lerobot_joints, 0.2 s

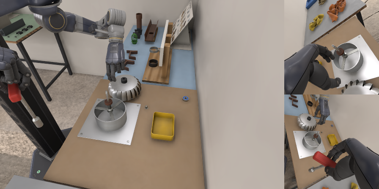R joints 58 92 -41 118 113 -94 9, 328 -136 385, 0 0 -100, 49 87 0, 16, tips 15 29 124, 24 60 125, 6 60 125, -10 43 56, -22 41 51. L joints 75 63 -69 116 92 -87 -29, 376 211 208, 0 0 -100, -42 91 0, 52, tips 15 -13 124, 24 -80 126, 7 -80 126, -10 -40 64, -22 -39 59. Torso joints 551. Base. Camera 768 -279 665, -33 65 -69, 89 45 0
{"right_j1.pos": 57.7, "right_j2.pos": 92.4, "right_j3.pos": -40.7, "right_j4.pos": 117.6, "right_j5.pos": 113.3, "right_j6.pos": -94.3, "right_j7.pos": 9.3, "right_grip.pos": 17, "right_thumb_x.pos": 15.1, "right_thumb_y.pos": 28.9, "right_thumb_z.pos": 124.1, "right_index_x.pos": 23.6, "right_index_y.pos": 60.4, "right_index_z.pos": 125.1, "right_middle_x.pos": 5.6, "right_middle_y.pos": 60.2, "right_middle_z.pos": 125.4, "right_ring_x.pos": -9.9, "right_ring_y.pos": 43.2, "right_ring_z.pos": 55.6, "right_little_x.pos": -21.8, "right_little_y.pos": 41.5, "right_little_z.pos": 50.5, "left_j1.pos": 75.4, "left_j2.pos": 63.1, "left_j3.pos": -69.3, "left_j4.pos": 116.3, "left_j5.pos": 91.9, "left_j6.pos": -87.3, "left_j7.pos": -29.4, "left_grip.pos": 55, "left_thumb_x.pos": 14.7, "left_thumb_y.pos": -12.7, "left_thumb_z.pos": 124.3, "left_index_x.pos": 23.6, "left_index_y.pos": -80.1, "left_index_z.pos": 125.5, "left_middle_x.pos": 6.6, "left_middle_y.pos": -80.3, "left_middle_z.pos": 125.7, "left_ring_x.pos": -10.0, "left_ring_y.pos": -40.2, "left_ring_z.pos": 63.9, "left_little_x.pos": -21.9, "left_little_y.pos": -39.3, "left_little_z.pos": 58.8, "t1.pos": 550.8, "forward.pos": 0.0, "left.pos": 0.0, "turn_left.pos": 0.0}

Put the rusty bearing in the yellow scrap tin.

{"right_j1.pos": 57.7, "right_j2.pos": 92.4, "right_j3.pos": -40.7, "right_j4.pos": 117.6, "right_j5.pos": 113.4, "right_j6.pos": -94.3, "right_j7.pos": 9.3, "right_grip.pos": 1, "right_thumb_x.pos": 17.6, "right_thumb_y.pos": 53.2, "right_thumb_z.pos": 116.0, "right_index_x.pos": 21.6, "right_index_y.pos": 47.8, "right_index_z.pos": 120.3, "right_middle_x.pos": 5.5, "right_middle_y.pos": 47.7, "right_middle_z.pos": 119.7, "right_ring_x.pos": -10.0, "right_ring_y.pos": 43.5, "right_ring_z.pos": 55.5, "right_little_x.pos": -21.4, "right_little_y.pos": 41.5, "right_little_z.pos": 50.5, "left_j1.pos": 66.4, "left_j2.pos": 66.7, "left_j3.pos": -68.3, "left_j4.pos": 119.7, "left_j5.pos": 86.4, "left_j6.pos": -82.9, "left_j7.pos": -11.4, "left_grip.pos": 54, "left_thumb_x.pos": 14.7, "left_thumb_y.pos": -13.6, "left_thumb_z.pos": 124.3, "left_index_x.pos": 23.6, "left_index_y.pos": -80.3, "left_index_z.pos": 125.5, "left_middle_x.pos": 6.7, "left_middle_y.pos": -80.2, "left_middle_z.pos": 125.8, "left_ring_x.pos": -10.0, "left_ring_y.pos": -40.2, "left_ring_z.pos": 65.9, "left_little_x.pos": -21.6, "left_little_y.pos": -39.3, "left_little_z.pos": 58.9, "t1.pos": 551.1, "forward.pos": 0.0, "left.pos": 0.0, "turn_left.pos": 0.0}
